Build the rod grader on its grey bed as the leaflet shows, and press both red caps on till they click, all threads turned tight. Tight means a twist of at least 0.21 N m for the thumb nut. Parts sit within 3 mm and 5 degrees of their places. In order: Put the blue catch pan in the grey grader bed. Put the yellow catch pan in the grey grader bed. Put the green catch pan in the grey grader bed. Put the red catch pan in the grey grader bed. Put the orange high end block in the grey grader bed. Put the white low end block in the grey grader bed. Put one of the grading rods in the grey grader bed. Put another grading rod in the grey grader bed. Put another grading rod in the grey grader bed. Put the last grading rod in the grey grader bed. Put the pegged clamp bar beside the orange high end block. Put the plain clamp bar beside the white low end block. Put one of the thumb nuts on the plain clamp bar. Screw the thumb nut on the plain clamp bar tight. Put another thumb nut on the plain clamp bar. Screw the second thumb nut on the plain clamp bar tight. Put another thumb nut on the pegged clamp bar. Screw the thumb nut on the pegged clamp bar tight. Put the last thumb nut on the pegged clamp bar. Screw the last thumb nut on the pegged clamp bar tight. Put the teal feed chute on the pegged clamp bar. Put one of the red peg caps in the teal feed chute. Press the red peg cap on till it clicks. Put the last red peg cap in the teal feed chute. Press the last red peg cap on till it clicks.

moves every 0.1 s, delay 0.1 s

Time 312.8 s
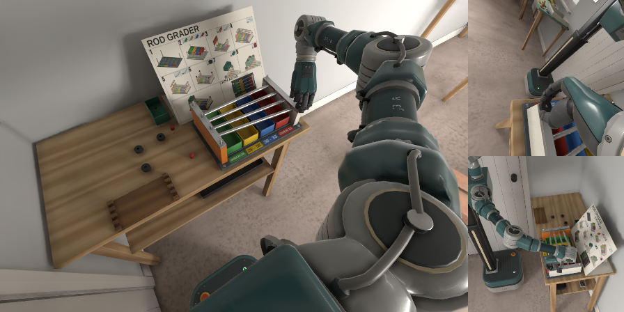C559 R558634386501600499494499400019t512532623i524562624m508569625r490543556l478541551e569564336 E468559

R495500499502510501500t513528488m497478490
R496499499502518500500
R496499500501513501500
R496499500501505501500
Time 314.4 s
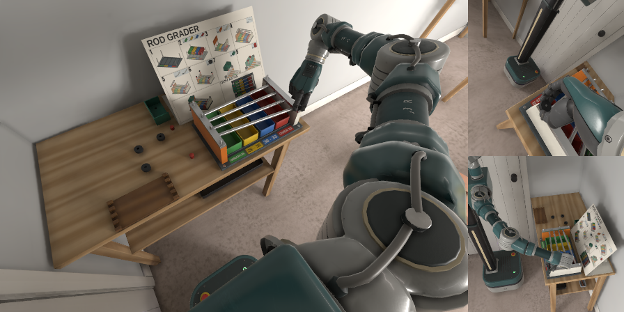C559 R558634386500600499447499415018t511532623i525562624m504568625r490543556l478541551e575563333 E468559

hold
hold
R496499500501511500500t517529487i496489496m501479490
R496499500501519500500
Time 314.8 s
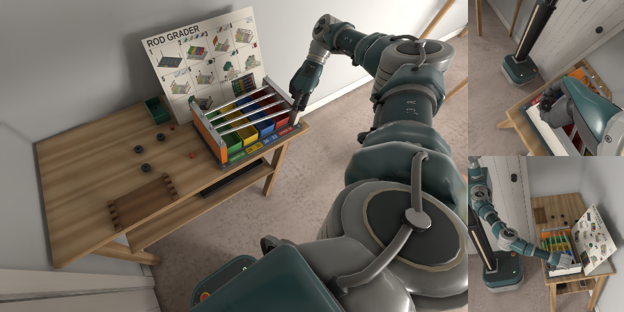C559 R558634386501600499445500417018t511532623i525562624m505569625r490543556l478541551e576563333 E468559

R495499501502514501500t513526488m500478490
R495499504502506501500t493518492i498491497m500481494
Rt491508497
Rt491508497m501483494
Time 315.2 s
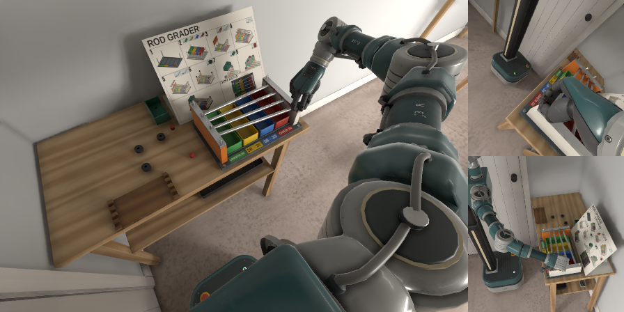C559 R558634386501600498432499427000t528552616i523558623m505566625r490543556l478541551e580563331 E468559

Rt494508497i498491497
Rt493500500i499497498m500487495r500499502l500500501
Rt492482506i500507501m500498499r500497506l501499503
Rt490471508i501513502m500505500r500498507l500499505
Rt489468508i501514502m500506500l500499504
Rt483464507i500509501m500507500r500500502
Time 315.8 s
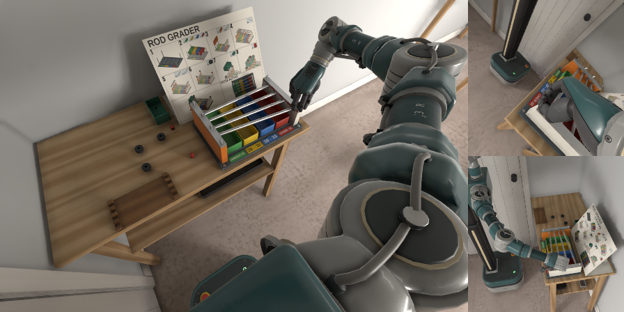C559 R558634386500600498431499427001t530550617i524564625m506567625r490541561l479540554e580563331 E468559

R498502505t480460506i500503500m500503500r500500502l500500502
Rt479467502r500500502
Rt495495500
Rt502509500r500500502l501500501
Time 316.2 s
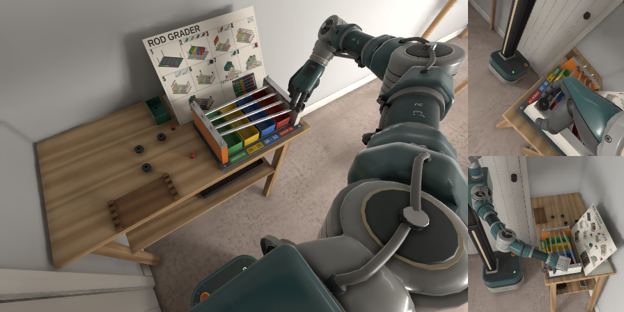C559 R557634386500600499431500427051t510507624i524573625m506573625r490541564l478540557e580563330 E468559

Rt506514501
Rt504509500l501500501
Rl500499501
Rt501502500
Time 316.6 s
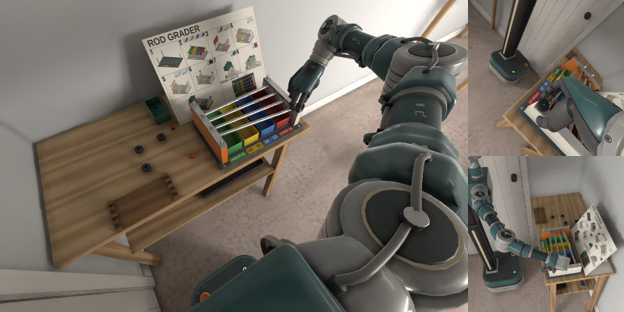C559 R557634386500600500432500427038t514519625i524573625m506573625r490541566l479540558e580563330 E468559

Rr500499500
Rl501500501
R500499497
hold
hold
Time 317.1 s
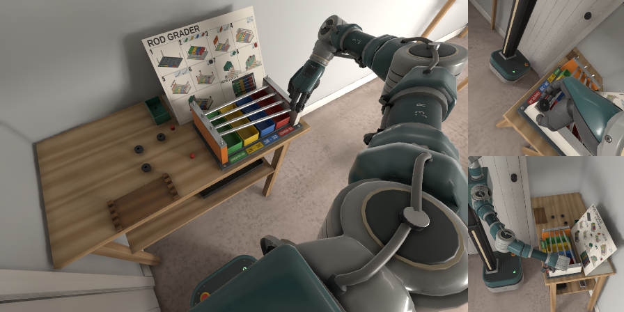C559 R557634386500600500432500427036t515521624i524573625m506573625r490540566l479539560e580563330 E468559

hold
R500494498
R500489498
R500487497
R501487495
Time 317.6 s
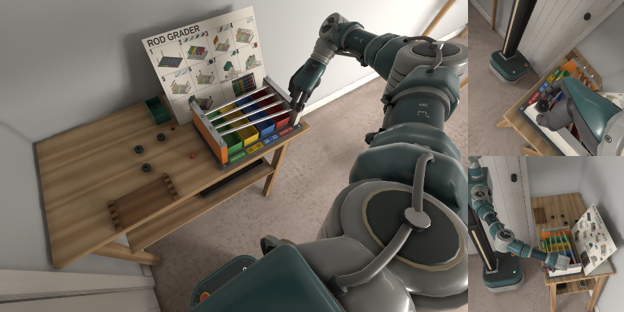C559 R557631386500600500432500427036t515521624i524573625m506573625r490540566l479539560e581562329 E468559

R505485489
R508482484
R506476487
R501474495
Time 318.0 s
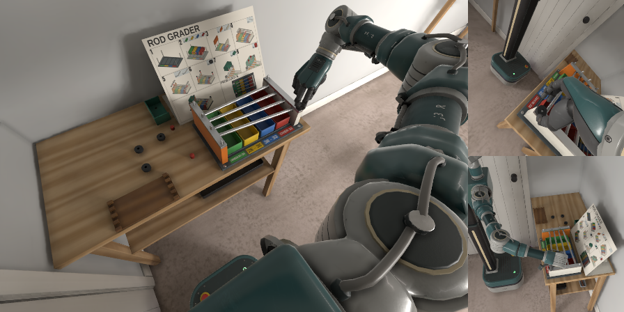C559 R560624382500600500432500427036t515521624i524573625m506573625r490540566l479539560e588559324 E468559

R494484506
R490497513
R492506511
R497509504
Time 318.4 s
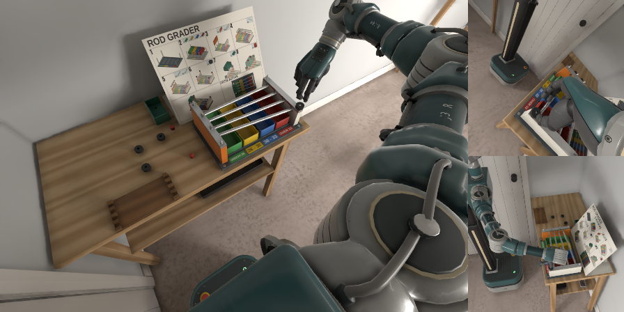C559 R558619385500600500432500427036t515521624i524573625m506573625r490540566l479539560e584559328 E468559

R500506499
hold
hold
hold
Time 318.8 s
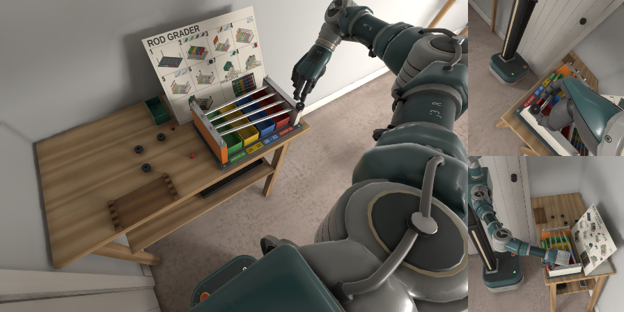C559 R557622386500600500432500427036t515521624i524573625m506573625r490540566l479539560e583559328 E468559

hold
hold
hold
R499498499
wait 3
